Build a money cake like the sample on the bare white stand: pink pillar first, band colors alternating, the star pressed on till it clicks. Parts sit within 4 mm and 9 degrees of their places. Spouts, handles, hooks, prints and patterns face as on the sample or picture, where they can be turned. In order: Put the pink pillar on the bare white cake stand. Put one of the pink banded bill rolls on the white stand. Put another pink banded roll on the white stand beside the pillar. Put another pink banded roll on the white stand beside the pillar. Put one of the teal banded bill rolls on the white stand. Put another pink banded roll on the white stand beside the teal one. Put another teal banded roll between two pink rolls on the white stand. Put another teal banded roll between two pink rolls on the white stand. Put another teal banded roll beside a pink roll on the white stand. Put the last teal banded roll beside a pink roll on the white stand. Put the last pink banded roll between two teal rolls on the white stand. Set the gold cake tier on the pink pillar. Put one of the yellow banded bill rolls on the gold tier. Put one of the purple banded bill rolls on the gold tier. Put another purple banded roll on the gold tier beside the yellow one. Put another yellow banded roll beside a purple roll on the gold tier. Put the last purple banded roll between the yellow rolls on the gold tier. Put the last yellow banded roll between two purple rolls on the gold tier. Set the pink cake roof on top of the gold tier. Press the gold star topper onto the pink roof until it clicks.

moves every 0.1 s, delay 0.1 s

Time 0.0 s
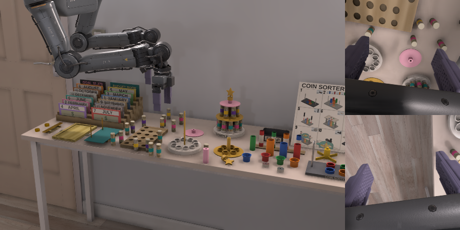C519 R493635676500600500537500593094e404591679 L479636780500600500537500593094e392590804

hold
B502499501
B508495504
B516490507
B524485510
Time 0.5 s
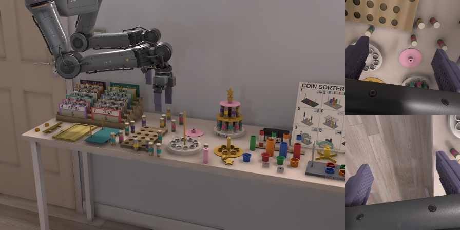C519 R496635674500600500536500593094e407591675 L481636778500600500536500593094e394590800

B531480513
B537476517
B542473520
B548471522
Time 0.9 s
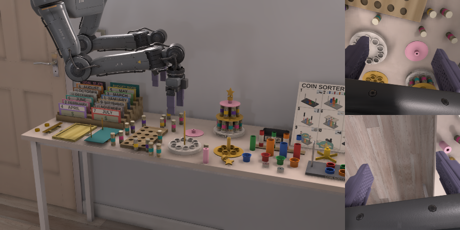C519 R511635664500600500531500595094e421591661 L490636768500600500532500595094e402590785

B552468523
B555466524
B556465525
B557465526
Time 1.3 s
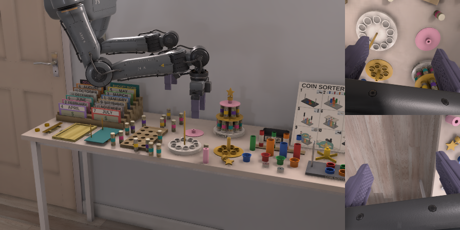C519 R534635651500600500524500597094e445591641 L506636752500600500524500597094e416590763

B557465526
B556466525
B553467523
B550469522
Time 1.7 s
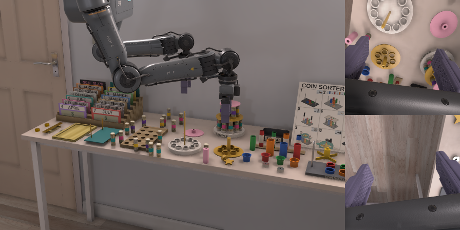C519 R558634639500600500517500599094e470591622 L522636738500600500517500599094e432590742

B545472520
B540476518
B534479515
B527483513
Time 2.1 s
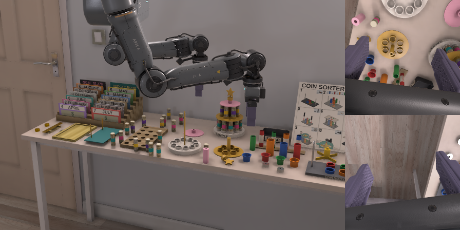C519 R577634632500600500511500599094e490591610 L535636729500600500511500599094e445590728

B519487509
B512492506
hold
hold
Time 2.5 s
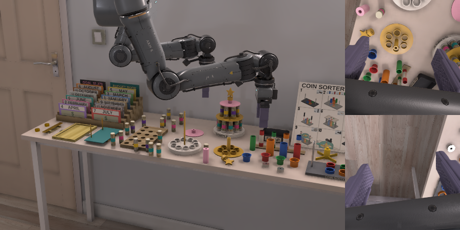C519 R583634630500600500509500600094e497591606 L540636725500600500509500600094e449590723

hold
hold
hold
hold
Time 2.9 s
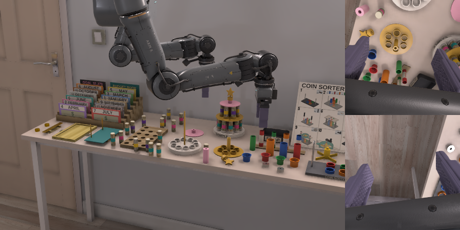C519 R583635630500600500509500600094e496591606 L539636726500600500509500600094e449590723

L497512490499498495460
L493526480499496490460
L490534473499495486460
L491537471499495484500
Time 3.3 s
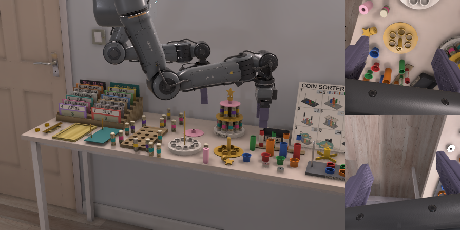C519 R583635630500600500509500600094e496591606 L537645718513599500504500600094e440586729

L489539468499495483500e497485564
L488539468499494483460e508492546
L487540469499494483469
L488539469500495483500
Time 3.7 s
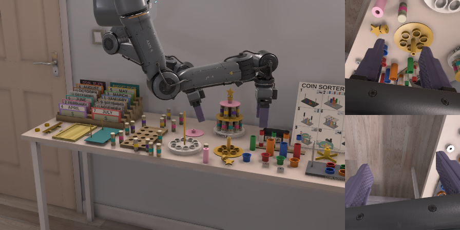C519 R583635630500600500509500600094e496592606 L533663705538593502495500600038e441583747

L491538472501495484500
L495537476501495485500
L501532483501496487500
L505525489501497490500
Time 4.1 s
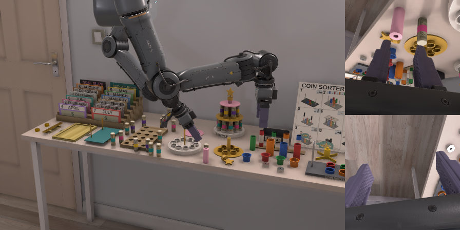C519 R583635630500600500509500600094e496592606 L531679694557582507488500599036e442586735

L505514495500498495500
L501504498500499498500
hold
hold
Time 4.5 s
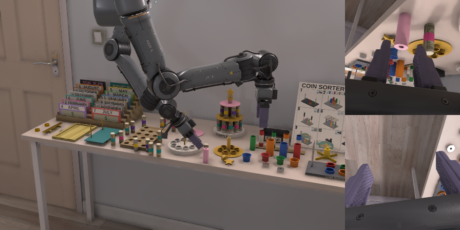C519 R583635630500600500509500600094e496592606 L532683693561579509486500599036e444588731

L508509501
L515519502
L517520502
L514519502
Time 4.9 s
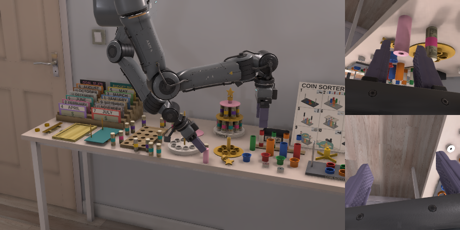C519 R583634630500600500509500600094e496592606 L537689693561578509486500599036e449590729

L510514501
L506507501500500501484
L502504501
L501502500
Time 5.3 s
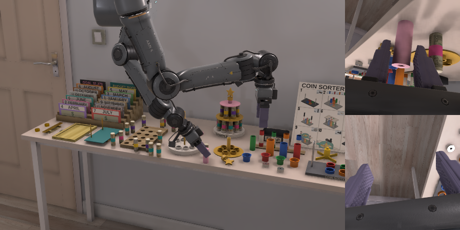C519 R583635630500600500509500600094e496592606 L540693694561579509486500599036e453592727

hold
hold
hold
hold
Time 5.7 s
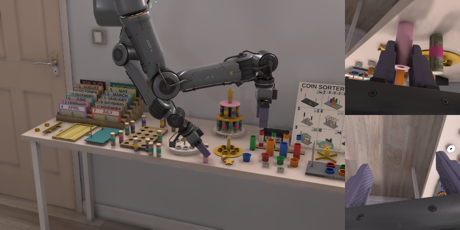C519 R583635630500600500509500600094e496592606 L540693694561579509486500599024e454592727

hold
L500488500
L499475502
L495466510e482491522
L490459519e477486530
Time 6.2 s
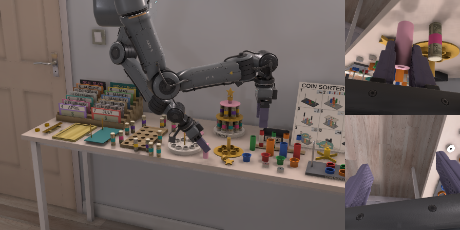C519 R583635630500600500509500600094e496592606 L539684696560579509486500599023e448590732

L487456525e474482533
L485455527500500499500e475479534
L485456528
L484456529
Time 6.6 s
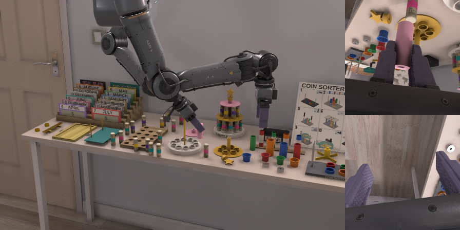C519 R583635630500600500509500600094e496591606 L532664707561579509486500599023e437580747

L484457530
L483459532
L482465535
L481473535
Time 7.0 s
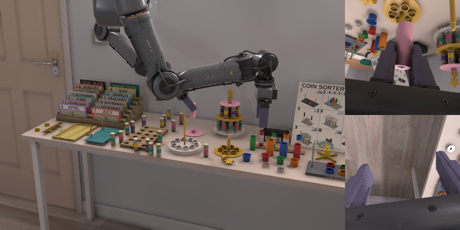C519 R583635630500600500509500600094e496591606 L524646721561579509486500599023e428566763

L484490531
L487506525
L493508514
hold
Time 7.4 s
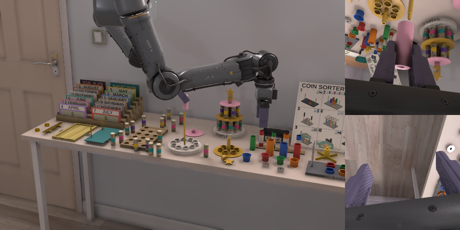C519 R583635630500600500509500600094e496591606 L518645731561579509486500599023e428556773

hold
hold
L500502499
L499505498
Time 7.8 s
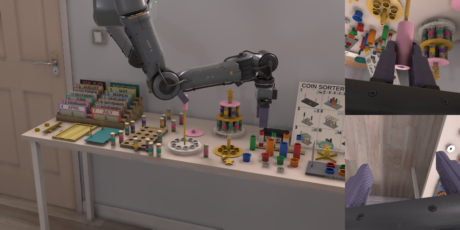C519 R583635630500600500509500600094e496591606 L518646731561579509486500599023e428556773

L499508499
L500511500
L500515500
L500520500
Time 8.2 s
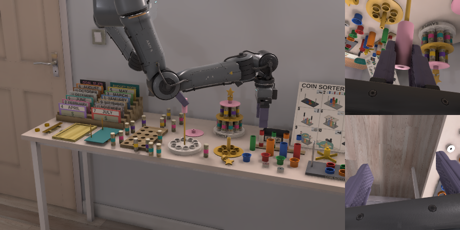C519 R583635630500600500509500600094e496591606 L518651731561579509486500599023e428559771

L500531500
L500540500
L500543499e511520488
L500543500
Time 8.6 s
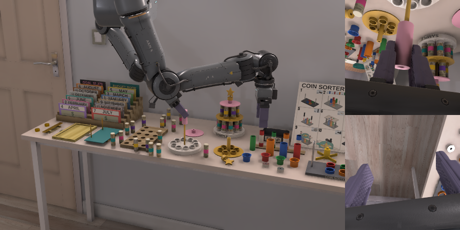C519 R583634630500600500509500600094e496591606 L518667731561579509486500599023e432566766

L500544500
L499542500
L499532500
L500521500
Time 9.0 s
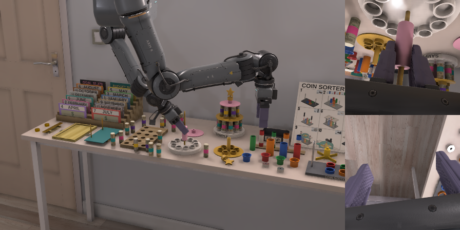C519 R583635630500600500509500600094e496591606 L518685731561578509486500599023e437575759

L500512500
L500505500500500500512
L499502500
hold
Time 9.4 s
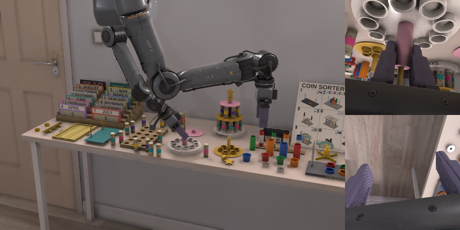C519 R583635630500600500509500600094e496591606 L518688731561578509486500599023e438577757

hold
hold
hold
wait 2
L488484499
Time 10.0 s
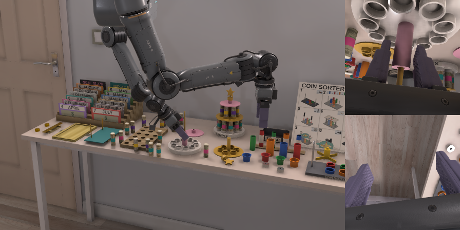C519 R583635630500600500509500600094e496591606 L518688731561579509486500599035e438577757

L476468500500500501493
L472467512500498505500
L479471526499496508500e490468532
L484475537498495509500e498465538
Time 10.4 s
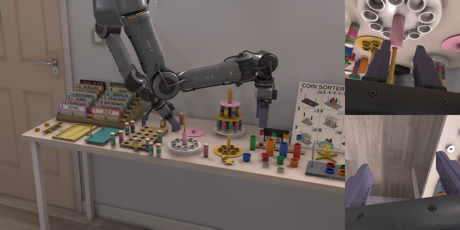C519 R583635630500600500509500600094e496591606 L508675736555583510483500598031e430564767

L486479543498495510500e503464538
L492487546498495510500e511467537
L499493549498495509500e518471535
L504499549498495509500e522476531
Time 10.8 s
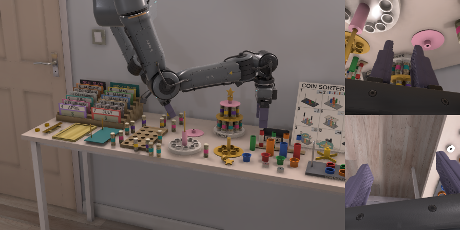C519 R583635630500600500509500600094e496591606 L504668756542590511475500597028e434550783

L506504549498495510500
L509507548497494510500
L510509548497494510500
L511509547497495510500
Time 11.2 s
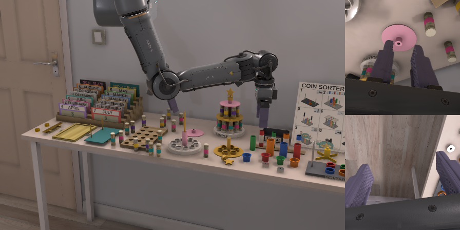C519 R583635630500600500509500600094e496592606 L507671778527596509467500594028e445544793

L511509547496495510500
L511510546496495510500e530504509
L510511545496495510500
L510512544496495510500
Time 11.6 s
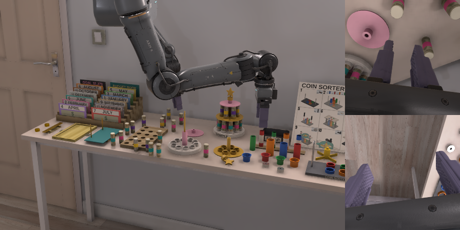C519 R583634630500600500509500600094e496591606 L511676799512599505460500592028e457546797

L508515539497495509500
L507518529497496507500
L504520518497497506500
L501512508
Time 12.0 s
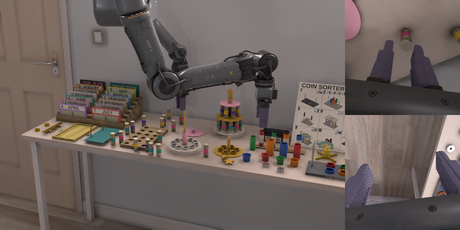C519 R583635630500600500509500600094e496591606 L514683812501600500454501589028e469556794

L500504502
hold
L500500500
L500501500
L499511501500498500500
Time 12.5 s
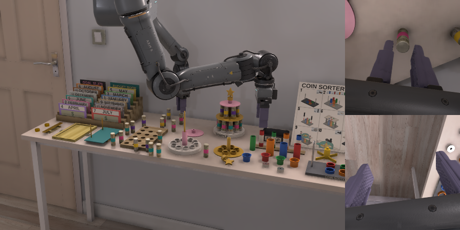C519 R583635630500600500509500600094e496591606 L514684813500600500454500589028e470557794

L499520500500497500500
L500518498500498500500
L500511500500499500489
L500505501
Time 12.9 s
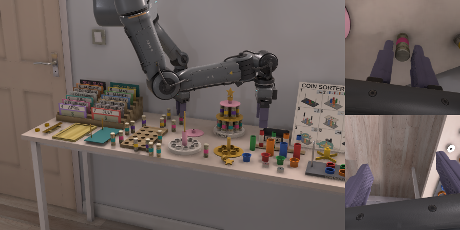C519 R583635630500600500509500600094e496591606 L514691812500600500451500587028e473563790

L500502500
hold
hold
hold
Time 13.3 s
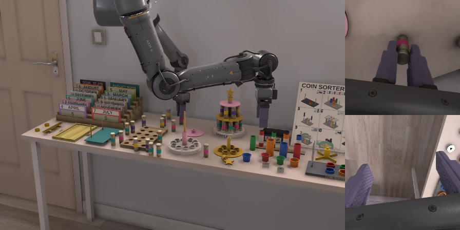C519 R583635630500600500509500600094e496591606 L514692813500600500451501587019e474564789

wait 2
L500489500
L500476498
L501467490500504500500
L501463476500507500500
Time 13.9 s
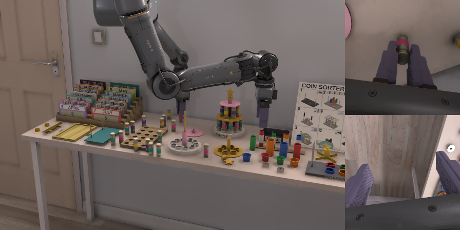C519 R583635630500600500509500600094e496591606 L514685812500600500451500587019e469556794

L500464464499508500500
L500470458499509500500
L500478453499509500500e497481508
L500485449498509500500
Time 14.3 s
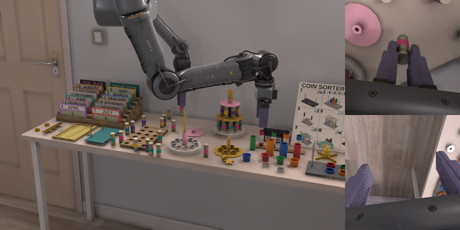C519 R583635630500600500509500600094e496591606 L514670796500600500463501593019e464544800

L500492448498509500500
L500497447499509500500
L501499447499509499500
L501500447499509500500
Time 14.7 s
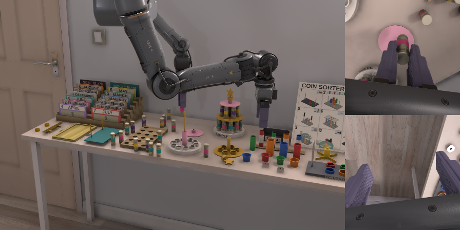C519 R583635630500600500509500600094e496591606 L515667772500600498477502597019e464548798

L500502449499508500500
L501503452498508500500
L500504460498507500500
L500505469499505500500
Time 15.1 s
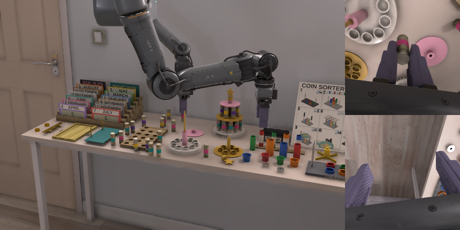C519 R583635630500600500509500600094e496591606 L516668750500600496489504599019e464558792

L499504483500503500500
L500502495
hold
hold
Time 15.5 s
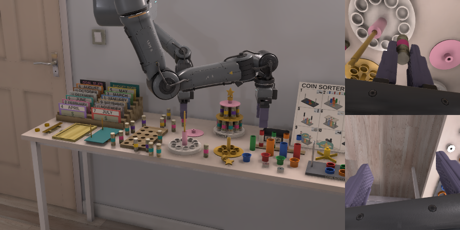C519 R583635630500600500509500600094e496591606 L516669744500600496493504600019e464561790

hold
hold
L500500501
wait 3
L499513500
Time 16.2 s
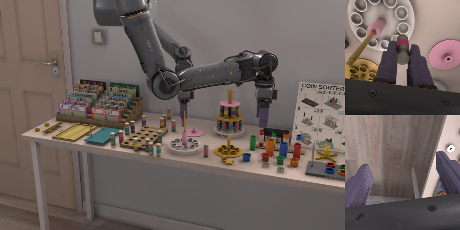C519 R583635630500600500509500600094e496591606 L516669744500600496493504600019e464561790

L499526501
L500531500
L501530500
L500523500
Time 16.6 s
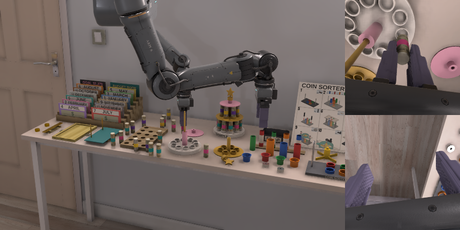C519 R583635630500600500509500600094e496591606 L515682745500600496493504600019e464567784

L500515500500501500500
L500509500
L500505500500500500509
hold
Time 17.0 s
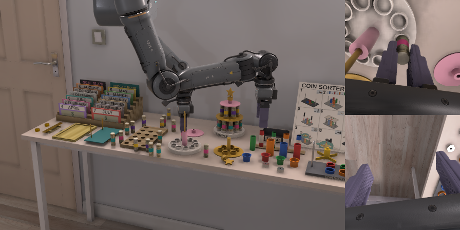C519 R583635630500600500509500600094e496591606 L515687744500600495494505600019e465570782

hold
hold
hold
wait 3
L500487501
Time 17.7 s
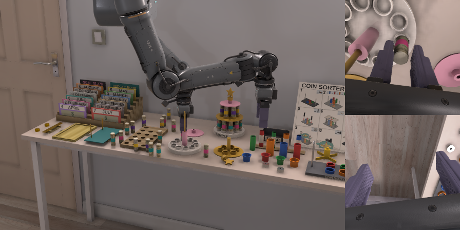C519 R583635630500600500509500600094e496591606 L515687744500600496494504600028e465570782

L499476504
L496479519501503500500
L492487533501505500500
L489493542501506500500
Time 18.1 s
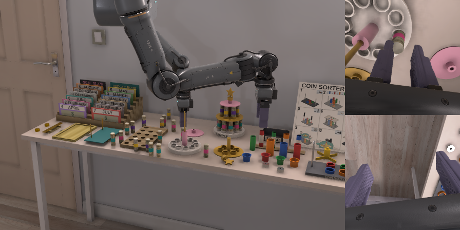C519 R583635630500600500509500600094e496591606 L514679750500600496497504600028e463561789

L488497546501506500500e504471521
L488500546501506500500
L489502545502507500500
L489505543502507500500
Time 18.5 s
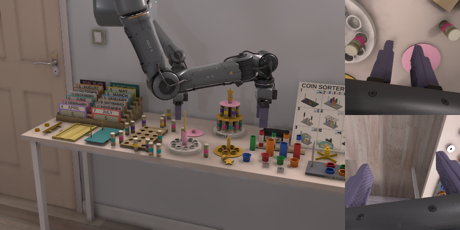C519 R583635630500600500509500600094e496592606 L508678770500600498506502600028e465550797

L490508539501506500500
L492513529501504499500
L495516518501503499500
L498510508500502500500
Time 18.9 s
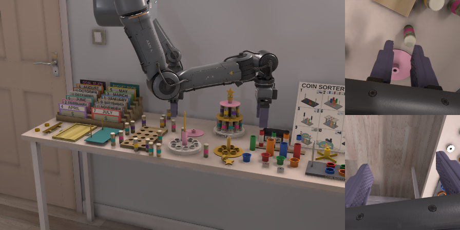C519 R583635630500600500509500600094e496591606 L504683785500600500514500599028e465550797

L500503503
hold
hold
hold
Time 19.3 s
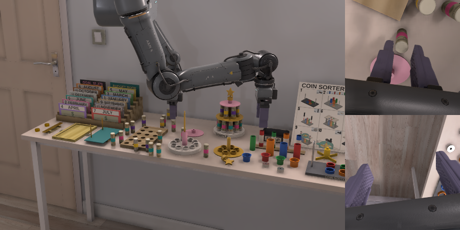C519 R583635630500600500509500600094e496591606 L504684786500600500515500599028e465550797

hold
hold
L500500499
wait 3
L501511500500501500500
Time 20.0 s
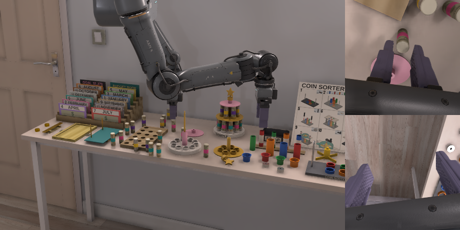C519 R583635630500600500509500600094e496591606 L504684786500600500515500599028e465550797

L501521500
L500519499500501500500
L499511500501501500489
L500505501501500500500
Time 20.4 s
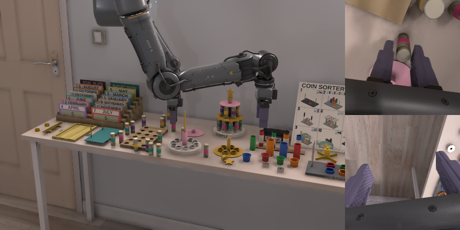C519 R583635630500600500509500600094e496591606 L504692786500600500517500599028e465557793

L500502500
hold
hold
hold
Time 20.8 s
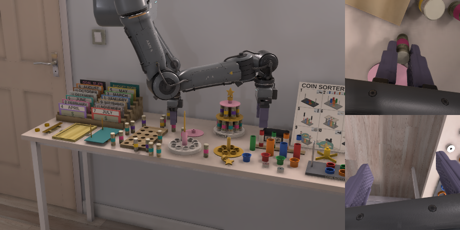C519 R583635630500600500509500600094e496591606 L504692786500600501517499599019e465558793

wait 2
L500489500
L501477498500501500500
L505472492499507500500
L508473483499514500500
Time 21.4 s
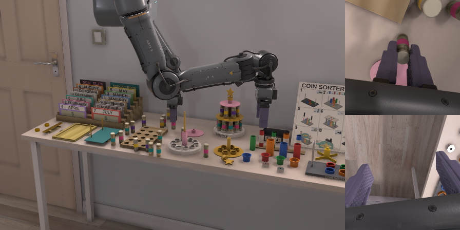C519 R583635630500600500509500600094e496591606 L504686785500600500519500598019e466550797

L511474476499517500500
L513475473499517501500
L514477471499518501500
L514479470499518500500
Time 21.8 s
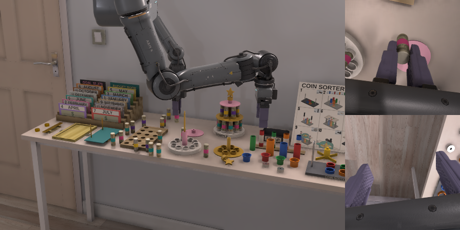C519 R583635630500600500509500600094e496592606 L510674775499600499543501590019e471544801

L514482469499518500500
L515484469500518501500
L516488467500517501500
L516493465499517501500
